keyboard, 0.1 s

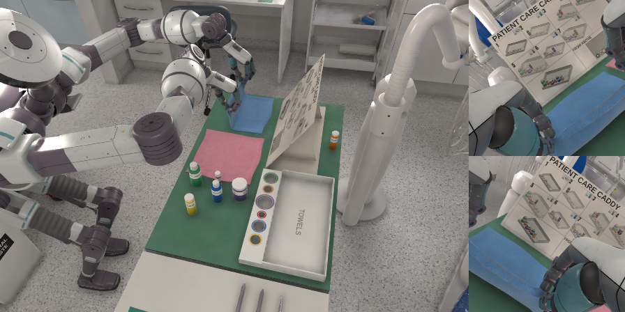R -68 892 1128, 3 100 -1, 98 -3 -22, 1, tips 23 56 152, 30 78 154, 6 75 154. L -7 893 1323, 4 100 -1, -92 4 38, 0, tips 22 -54 153, 31 -74 155, 6 -73 153. Base. Camera 999, -3 73 69, 100 4 0

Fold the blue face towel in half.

R> d19 f7 s6 x1 L> d19 f6 s7
